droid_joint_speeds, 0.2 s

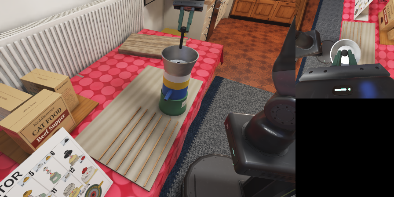R joints 40 25 67 30 105 -117, 421 -236 440, 9 55 -83, 99 -16 0, 21. Torso joints 478. Base. Camera 458 432 687, 11 -71 -69, -99 -15 0

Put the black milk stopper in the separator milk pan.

[-0.04, 0.05, 0.36, -0.03, -0.37, -0.17, 0.89, 0.000, 0.000, 0.000, 0.00]
